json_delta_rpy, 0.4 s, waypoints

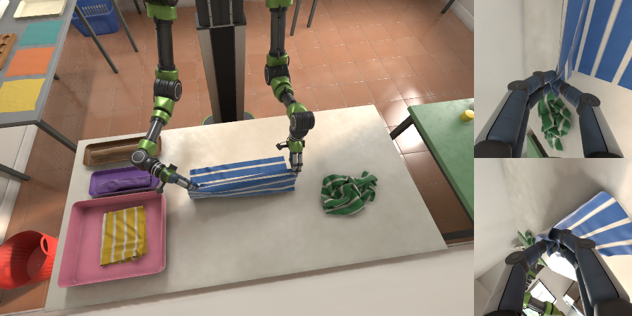R 672 -230 140, 33 69 -64, -57 -40 -72, 0, tips 0 -5 145, 12 2 148, -12 2 147. L 660 222 139, 74 -7 -67, -67 -3 -74, 0, tips 0 6 146, 12 -3 147, -12 -5 148. Base. Camera 1011 -73 1057, -44 5 -90, 15 99 -1

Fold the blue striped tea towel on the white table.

{"right": {"position": {"x": -33.1, "y": -2.0, "z": -16.4}, "rotation": {"roll": -4.6, "pitch": -1.3, "yaw": 4.9}, "thumb": {"thumb_x": 0.0, "thumb_y": 17.5, "thumb_z": -8.7}, "index": {"index_x": 0.0, "index_y": -14.7, "index_z": -7.5}, "middle": {"middle_x": 0.0, "middle_y": -14.3, "middle_z": -7.4}}, "left": {"position": {"x": -34.3, "y": -2.3, "z": -16.2}, "rotation": {"roll": 0.1, "pitch": 2.0, "yaw": 0.0}, "thumb": {"thumb_x": 0.0, "thumb_y": -20.1, "thumb_z": -10.8}, "index": {"index_x": 0.0, "index_y": 13.4, "index_z": -6.9}, "middle": {"middle_x": 0.0, "middle_y": 17.3, "middle_z": -8.5}}}
